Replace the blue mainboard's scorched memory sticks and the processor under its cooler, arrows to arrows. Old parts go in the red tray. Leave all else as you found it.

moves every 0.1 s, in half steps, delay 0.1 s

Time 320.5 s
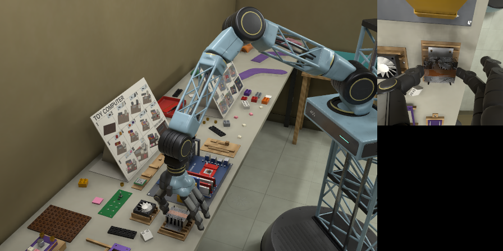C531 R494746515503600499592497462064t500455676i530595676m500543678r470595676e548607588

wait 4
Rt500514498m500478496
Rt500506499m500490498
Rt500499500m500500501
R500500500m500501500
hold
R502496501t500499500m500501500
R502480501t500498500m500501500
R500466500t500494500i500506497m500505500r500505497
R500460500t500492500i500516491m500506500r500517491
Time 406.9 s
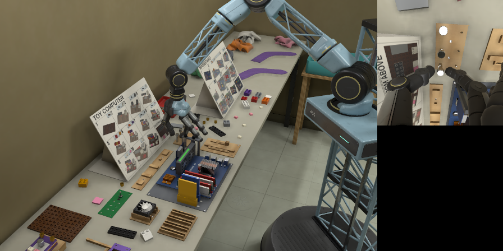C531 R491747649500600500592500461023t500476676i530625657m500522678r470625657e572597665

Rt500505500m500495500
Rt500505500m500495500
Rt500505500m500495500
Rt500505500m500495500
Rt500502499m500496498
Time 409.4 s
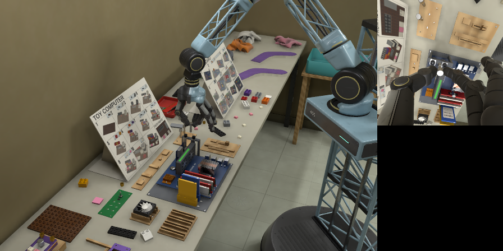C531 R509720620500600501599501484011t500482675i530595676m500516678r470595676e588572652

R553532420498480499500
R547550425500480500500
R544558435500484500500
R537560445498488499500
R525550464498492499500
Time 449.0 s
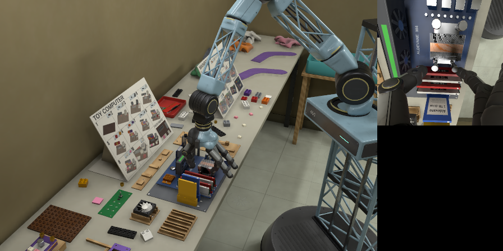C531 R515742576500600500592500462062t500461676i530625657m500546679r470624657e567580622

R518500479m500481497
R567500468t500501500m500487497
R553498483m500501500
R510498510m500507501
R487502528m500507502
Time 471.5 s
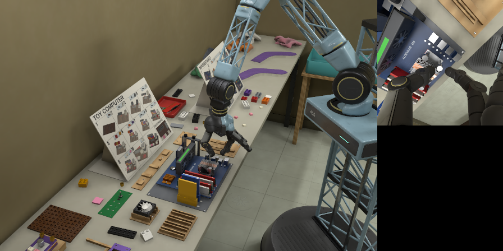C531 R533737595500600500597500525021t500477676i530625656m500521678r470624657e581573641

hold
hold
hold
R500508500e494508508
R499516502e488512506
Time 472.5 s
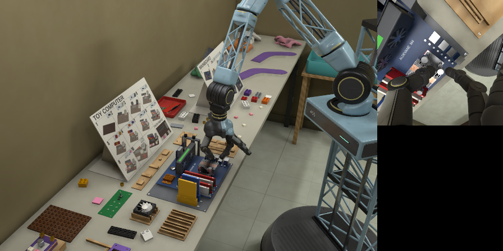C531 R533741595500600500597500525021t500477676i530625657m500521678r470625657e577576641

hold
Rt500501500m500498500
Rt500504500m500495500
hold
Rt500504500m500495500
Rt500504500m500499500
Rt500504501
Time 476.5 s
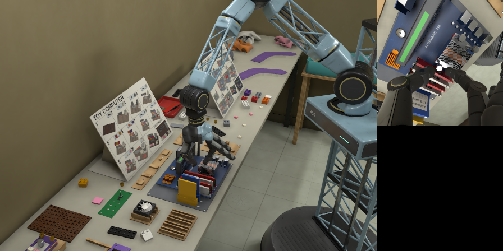C531 R515738579509600501598491516021t500477676i530624657m500521678r470624657e566586636

hold
hold
R500506500
R499514502
R499518502
R500516500
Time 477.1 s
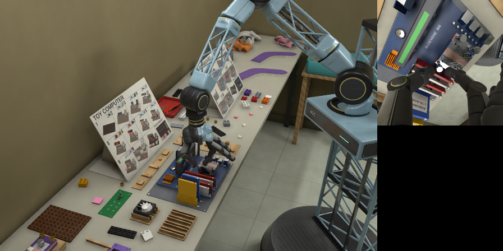C531 R514739580509600501598491516021t500476676i530624657m500521678r470625657e565587636

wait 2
R500500500
hold
Rt500502500m500498500
R500498500t500505500m500495500
hold
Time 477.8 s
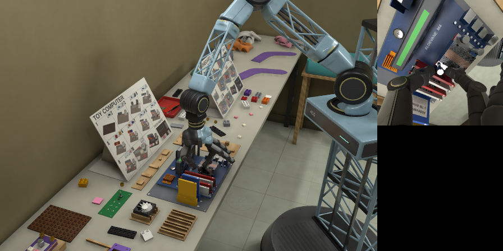C531 R514741580509600501598491516021t500477676i530624657m500520678r470625657e564588636

Rt500505500m500495500
Rt500505500m500500499
Rt500505498i500500501m500491497r500499501
Rt500517492i500497503m500472487r500495505
Rt500527486i500493506m500457475r500493506
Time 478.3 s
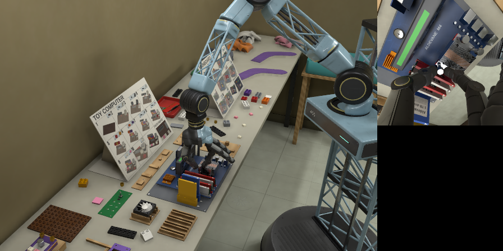C531 R514741580509600501598491516010t500483676i530624658m500516678r470624658e564588636

R500500500t500530483i500493506m500453470r500492507
R500500500500510500500t500531483i500492506r500491507
R500500500500522500500i500492506r500493505
R500498500500528500500i500492506
R500498500500526500500i500492505r500496503
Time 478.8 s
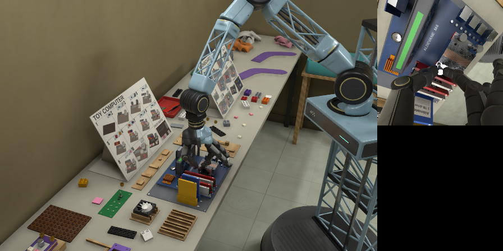C531 R514741580509600500600491503008t500484675i530612667m500515677r470610669e564588635

R500500500500516500500i500492505r500495503
Ri500492505r500497502
Ri500492505
Ri500494503r500498501
Rt500523489i500498501m500463480r500498501
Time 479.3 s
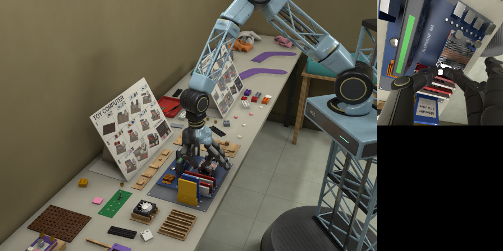C531 R514741580509600500600491496008t500484675i530599675m500515677r470605672e564587634

R500498500t500508497i500502499m500486495r500500499
Rt500499500i500504498m500499500r500502499
Rm500500499
Rm500500499
Rt500500499m500500499
Rt500498500m500502500
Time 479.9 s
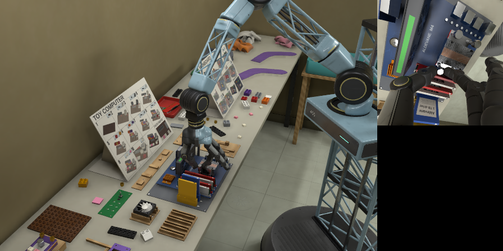C531 R514741580509600500600491496015t500480675i530603673m500519678r470607671e565587634

Rt500497500
Rm500502500
R500496500i500507496r500505497
R500488500t500499500i500514491r500509493
R500478500t500499500i500513491m500501500r500513490
R504472505t500498500i500510492
R517472538500496500500i500509492r500509493
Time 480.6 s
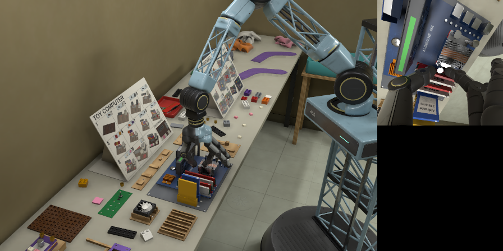C531 R514738580509600500600491496019t500478675i530615665m500521678r470617663e567584635

R533478573500492500500i500508494
R540496590500492500500r500504497
R537516581500492500500i500503498
R521518548
R507510518
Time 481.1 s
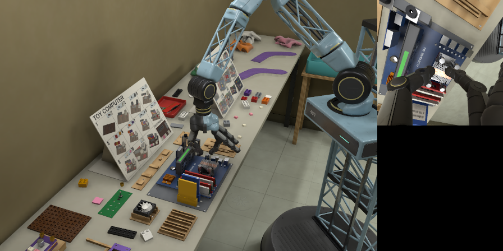C531 R522736597508600500600492502021t500477675i530624657m500521678r470624658e575580644

R500504500r500502498
hold
hold
R499506502r500503497
R497514500
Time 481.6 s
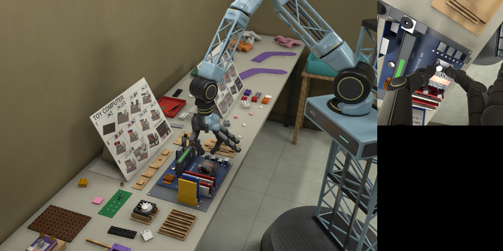C531 R523738599509600500600491502021t500477675i530625657m500521678r470622659e575580645

R497518500
R500516500
hold
hold
R500500500
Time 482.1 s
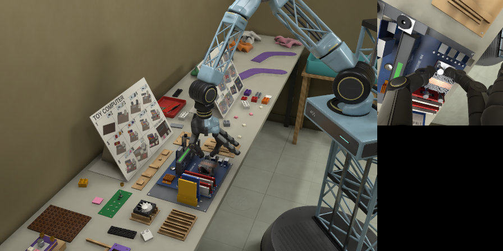C531 R522741599509600500600491502021t500477675i530625657m500521678r470622659e573582645

hold
Rt500501500m500499500r500503498
Rt500504500m500495500
R500498500
Rt500504500m500495500
R500500500t500504501m500501500
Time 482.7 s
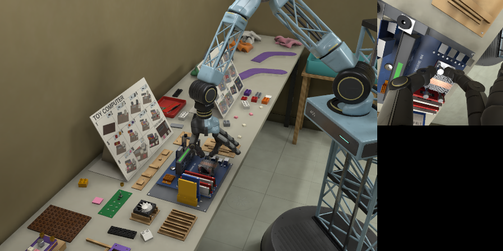C531 R522741599509600500600491502014t500480675i530625657m500518678r470624657e573582645

Rt500504501m500501500
R500500500t500499500m500497499
Rt500510495i500498502m500478491r500496503
R501502498500502500500t500522488i500494505m500461479r500493506
R500500500500512500500t500531483i500492507m500453470r500492506
R500500500500522500500i500492506r500492506
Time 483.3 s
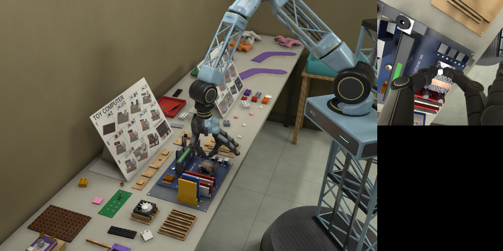C531 R523741599509600500600491498009t500483675i530620661m500515677r470618662e573582645

R500500500500526500500i500492506r500492506
R500498500500524500500i500492506r500492505
R500498500500516500500i500492505r500492505
Ri500492505r500492505
Rr500492505
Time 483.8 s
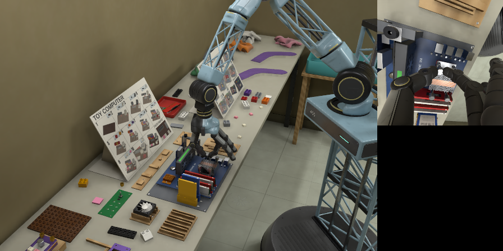C531 R523741599509600499598491481008t500484675i530608670m500515677r470607669e573581643

Ri500494504r500492504
Ri500494503r500492504
hold
Ri500499500r500496502
Ri500497501
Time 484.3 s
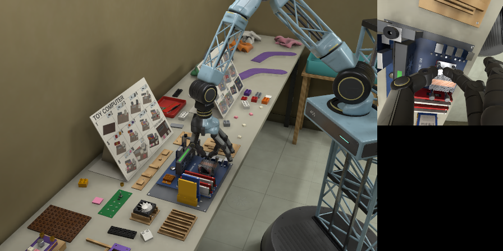C531 R523741599509600499598491482008t500484675i530600674m500515677r470596675e573581643

hold
Ri500496502
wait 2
R500496500500518500500
R500496500500534500500
R500498500500540500500
R500498500500542500500
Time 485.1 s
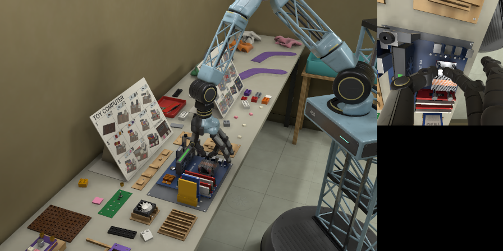C531 R523741599508600497594491466008t500484675i530595676m500515677r470595676e574580641

R500496500500542500500
R500498500500538500500
R498498499500530500500
R500500500500498500500
hold
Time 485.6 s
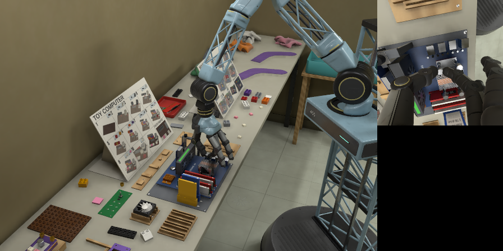C531 R523741599507600495579491439008t500484675i530595676m500515677r470595676e574578639

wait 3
R500498500t500527486i500499500m500458475
Rt500513494m500479491
Rt500499500i500501500m500499500
Ri500501500m500501500
hold
Rt500500499
Rt500499499m500501499
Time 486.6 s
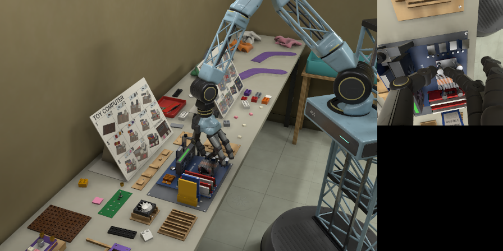C531 R523741599507600495582491444014t500481675i530596676m500518678r470595676e574578639

R500500500500496500500t500498499m500502499
R500500500500466500500t500498500
R498500499500434500500
R500500500500420500500i500513493m500501501r500513493
R500500500500424500500t500498501i500520488m500501501r500520489
R500500500500452500500i500520487r500520488
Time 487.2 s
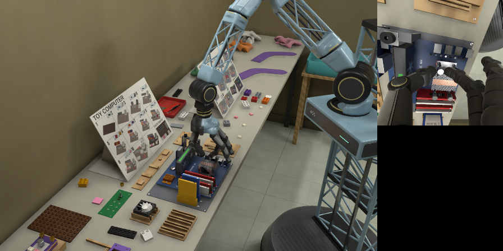C531 R522741599509600499599491488018t500479675i530603673m500520678r470602672e573582645

Rt500498501i500514490m500501500r500516489
Ri500510492r500510492
Ri500507494r500506495
Rr500502498
Rr500505496
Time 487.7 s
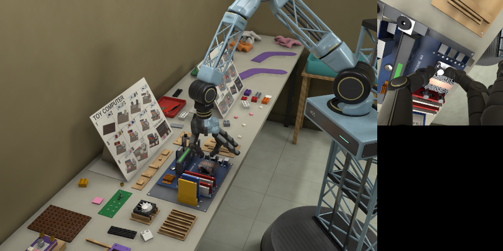C531 R522741599509600500600491502020t500478676i530623658m500521678r470621660e573583645

Ri500501499
R500502500r500503498
hold
hold
hold
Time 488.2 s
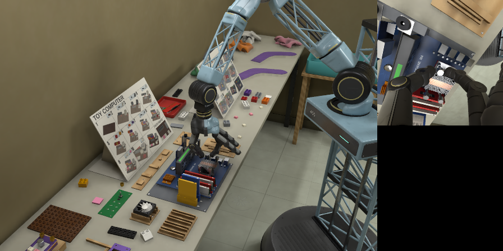C531 R522742599509600500600491501021t500477676i530624657m500521678r470624657e573583645

R501498498t500503500m500497500
Rt500504500m500495500
Rt500504500
Rt500504500m500495500
Rt500504500m500501500
Rt500510496i500497503m500483493r500499500
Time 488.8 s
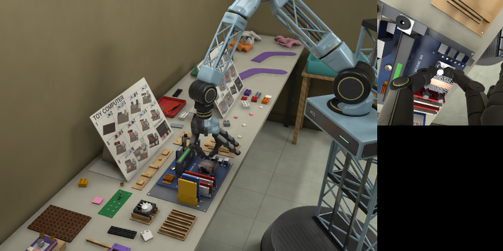C531 R522741599509600500600491501013t500481676i530624657m500517678r470623658e573583645

Rt500522489i500493506m500465481r500496503
R501500498500502500500t500530483i500493506m500453470r500493506
R501500498500512500500i500492506r500494505
R500500500500522500500t500530484i500492506r500495504
R500498500500526500500i500492506r500495504
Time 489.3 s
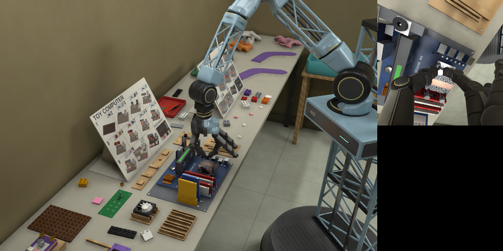C531 R522742599509600500599491493008t500484675i530614665m500515677r470613667e573582644

R500498500500526500500i500492505
R501498498500516500500i500492505r500497502
Ri500492505
Ri500492504
hold
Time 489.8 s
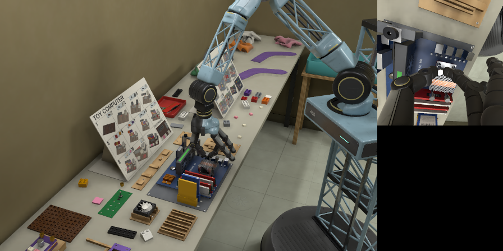C531 R523742599509600499598491481008t500484675i530603673m500515677r470607671e573581643

Rt500523489i500498501m500464480r500501499
Rt500508497i500503499m500487495r500501500
Rt500499500i500504498m500499500
Rm500501500
Rr500501500
Rt500500499m500500499r500498501
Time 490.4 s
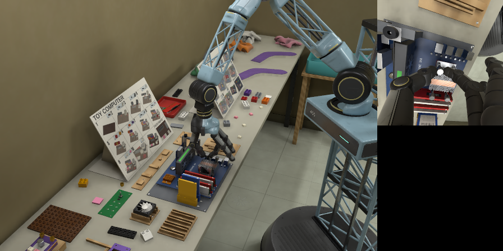C531 R523741599509600499598491481013t500481675i530603673m500517678r470606671e573581643

Rt500498499m500502499r500499500
hold
Rt500498500r500505497
R500494500t500499500
R499488502i500509495m500501501r500508495
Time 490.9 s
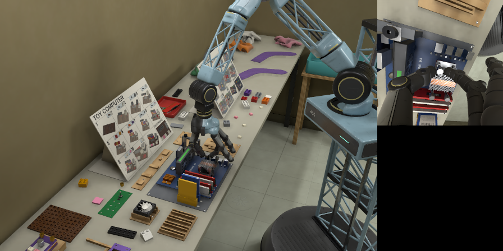C531 R523741599509600498598491481017t500479675i530603672m500519677r470602674e573581643

R499480502t500499501i500515490m500501501r500513491
R501474496500498500500t500498501i500515490m500501501r500517487
R504474471500484503500i500511491r500513490
R506478442500468507500i500508494r500509493
R508488423501460508500r500508493
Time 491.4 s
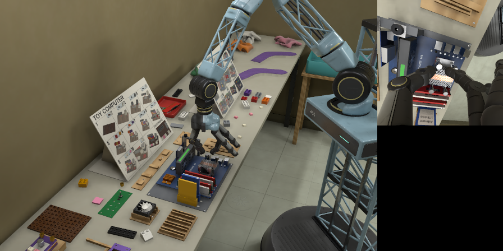C531 R523736595507600499599493490020t500478676i530620661m500521678r470618663e576577640

R509498422501458508500i500503497r500505495
R508510426498460509500r500503497
R508516436498464506500
R506514462498478503500
R502510487
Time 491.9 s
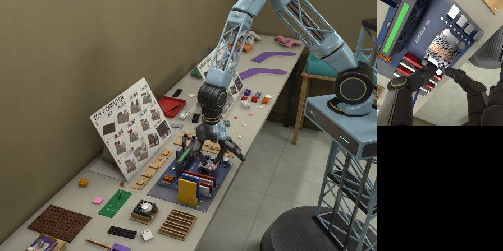C531 R525737577501600501597499523020t500477676i530624657m500521678r470624657e572577632

hold
hold
hold
hold
R497508500
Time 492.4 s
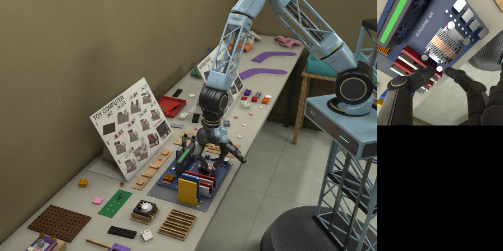C531 R525738576500600500597500526020t500477676i530624657m500521678r470624657e571578631

R496516499
R498518499
R500514500
R500508500
hold
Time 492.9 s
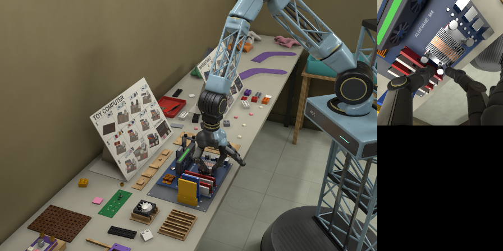C531 R525741575500600500597500526020t500477676i530624657m500521678r470624657e569580630

Rm500501500
hold
Rt500501500m500499500
R500500500t500504500m500496500
hold
Rt500504500m500496500
Rt500504500m500501500
Rt500501500m500501500
Rt500510496i500497503m500482493r500497502
Rt500522490i500495504m500464482r500493506
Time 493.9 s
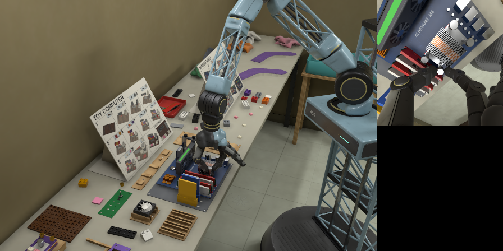C531 R524741575500600500597500526013t500482676i530624657m500518678r470624657e569580630

R500500500502502501500t500530483i500493506m500454471r500492506
R500500500502512501500t500525486i500492506m500461477r500492506
R500500500500522500500t500520490i500492506m500468483r500492506
R500498500500526500500t500514494i500492506m500476489r500492505
R500498500500526500500t500512495i500492505m500479491r500492505
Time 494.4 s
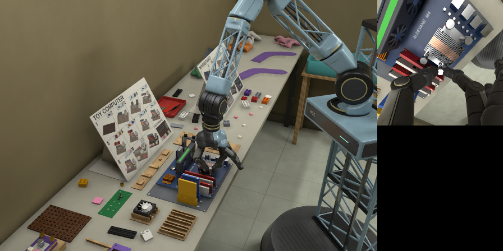C531 R525742575500600500598500518009t500484675i530615665m500516677r470614665e569580628

R500500500500516500500t500514494i500492505m500476489r500492505
Rt500518492i500492505m500472486r500492505
Rt500521490i500492505m500467483r500492504
Rt500524488i500491504m500463479r500491504
Rt500519491i500495502m500470485r500495502
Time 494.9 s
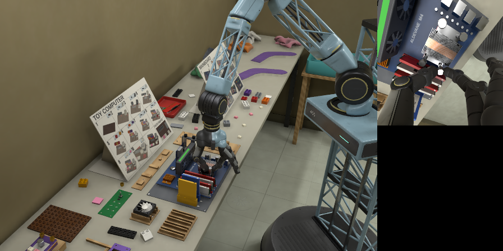C531 R525742575500600500600500506009t500483675i530601673m500516677r470600674e569579627

R500498500t500507497i500502499m500489496r500502499
Rt500499500i500506497m500501500r500506498
Rr500505498
R500500500t500499500
Rt500499500m500500499
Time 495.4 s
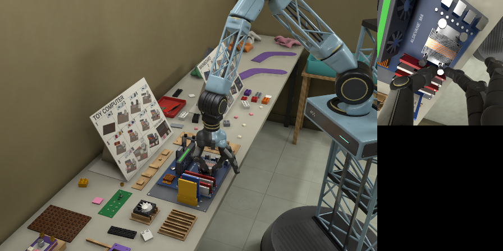C531 R525741575500600500600500506014t500481675i530603672m500518677r470602673e569579627

Rt500498500i500501500m500501500
Rt500498500
R500498500m500501500
R500482500
R500468500
R500474500t500499500i500509494r500510494
Rt500498500i500515490m500501500r500515490
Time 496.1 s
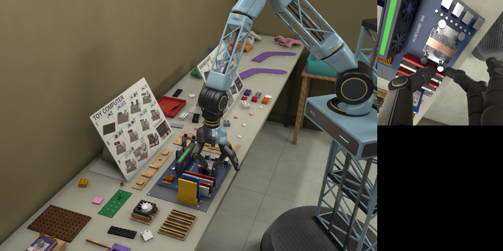C531 R525737575500600500600500506017t500479675i530606671m500519677r470604672e572576628

Ri500516489m500501501r500516489
Ri500511491r500512491
R498498499500502500500t500497500i500506495m500503500r500508494
R485490486500504500500t500494501i500503497m500506500r500505496
R466482472500508500500t500491501i500505496m500509500
